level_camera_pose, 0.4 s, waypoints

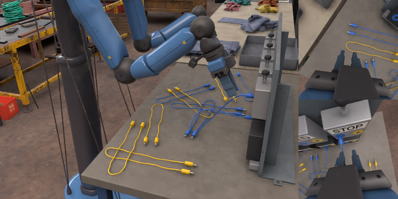R 253 438 893, 44 88 -18, -38 0 -93, 24. L 326 537 1578, 39 92 2, 6 0 -100, 24. Base. Camera 681, -2 46 89, 100 4 0
R563609473544588482462500407024 L581634644539592502506500400024 B500500500

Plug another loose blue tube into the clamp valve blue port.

R543614465541589482460500408024 L594641643536591520548500412029
